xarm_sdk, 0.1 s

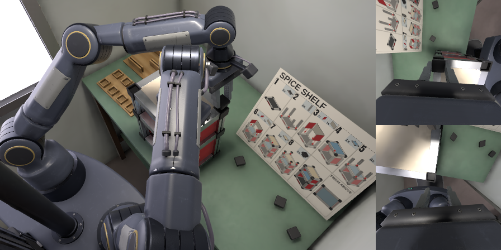R 302 -173 1145, 0 0 -100, 0 -100 0, 42. L 465 -184 1104, -4 -17 -98, -97 24 0, 32. Base. Camera 13 -394 1746, 43 31 -85, 59 -81 0
right.set_servo_cartesian([301.9, -173.3, 1145.2, -180.0, 0.0, 0.0])
right.set_gripper_position(327)
left.set_servo_cartesian([464.9, -183.9, 1103.6, -179.9, -10.0, -104.1])
left.set_gripper_position(249)
base.move(0.0, 0.0, 0.0)

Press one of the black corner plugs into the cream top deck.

right.set_servo_cartesian([301.9, -173.2, 1145.2, -180.0, 0.0, 0.0])
left.set_servo_cartesian([464.9, -183.2, 1104.1, -179.9, -10.0, -104.1])
left.set_gripper_position(0)
